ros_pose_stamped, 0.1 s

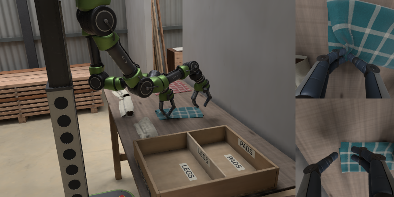R 646 -22 81, -1 1 -100, -99 12 2, 32, tips 0 -25 145, 12 24 146, -12 24 146. L 450 28 32, 0 -1 -100, 100 -4 0, 0, tips 0 13 145, 12 -5 148, -12 -3 146. Base. Camera -13 -1382 685, 23 91 -35, 97 -26 -4
right_pose: {position: {x: 0.6460, y: -0.0220, z: 0.0809}, orientation: {x: 0.665, y: -0.747, z: -0.007, w: 0.003}}
right_gripper: {position: 0.0318}
right_thumb: {thumb_x: 0.0000, thumb_y: -0.0251, thumb_z: 0.1453}
right_index: {index_x: 0.0115, index_y: 0.0240, index_z: 0.1464}
right_middle: {middle_x: -0.0115, middle_y: 0.0235, middle_z: 0.1464}
left_pose: {position: {x: 0.4502, y: 0.0280, z: 0.0317}, orientation: {x: 0.719, y: 0.695, z: -0.004, w: 0.001}}
left_gripper: {position: 0.0000}
left_thumb: {thumb_x: 0.0000, thumb_y: 0.0134, thumb_z: 0.1453}
left_index: {index_x: 0.0115, index_y: -0.0046, index_z: 0.1481}
left_middle: {middle_x: -0.0115, middle_y: -0.0029, middle_z: 0.1460}
base: {forward: 0.0000, left: 0.0000, turn_left: 0.000}

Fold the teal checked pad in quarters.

right_pose: {position: {x: 0.6317, y: -0.0208, z: 0.0655}, orientation: {x: 0.654, y: -0.755, z: -0.046, w: 0.036}}
right_gripper: {position: 0.0319}
right_thumb: {thumb_x: 0.0000, thumb_y: -0.0247, thumb_z: 0.1452}
right_index: {index_x: 0.0115, index_y: 0.0237, index_z: 0.1463}
right_middle: {middle_x: -0.0115, middle_y: 0.0232, middle_z: 0.1464}
left_pose: {position: {x: 0.4503, y: 0.0280, z: 0.0315}, orientation: {x: 0.720, y: 0.694, z: -0.004, w: 0.001}}
left_thumb: {thumb_x: 0.0000, thumb_y: 0.0042, thumb_z: 0.1419}
left_index: {index_x: 0.0115, index_y: 0.0057, index_z: 0.1428}
left_middle: {middle_x: -0.0115, middle_y: 0.0029, middle_z: 0.1433}
base: {forward: 0.0000, left: 0.0002, turn_left: 0.000}
